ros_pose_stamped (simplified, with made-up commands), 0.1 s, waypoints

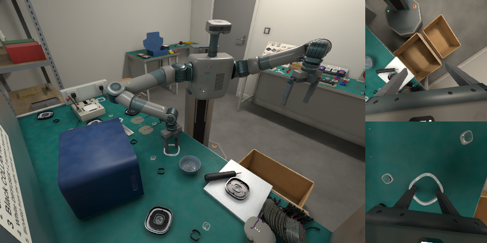R 384 -349 16, 0 -1 -100, -45 89 -1, 69. L 563 274 392, 0 0 -100, 0 100 0, 128. Base. Camera 1222 -497 825, -80 20 -57, 23 97 2
right_pose: {position: {x: 0.3840, y: -0.3492, z: 0.0155}, orientation: {x: 0.231, y: -0.973, z: 0.003, w: 0.001}}
right_gripper: {position: 0.0688}
left_pose: {position: {x: 0.5627, y: 0.2740, z: 0.3921}, orientation: {x: 0.001, y: -1.000, z: 0.000, w: 0.001}}
left_gripper: {position: 0.1280}
base: {forward: 0.0000, left: 0.0000, turn_left: 0.000}

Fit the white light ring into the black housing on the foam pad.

right_pose: {position: {x: 0.3841, y: -0.3491, z: 0.0236}, orientation: {x: 0.227, y: -0.974, z: 0.001, w: -0.003}}
right_gripper: {position: 0.0720}
left_pose: {position: {x: 0.5626, y: 0.2746, z: 0.3919}, orientation: {x: 0.001, y: -1.000, z: 0.000, w: 0.001}}
base: {forward: 0.0004, left: 0.0002, turn_left: 0.000}
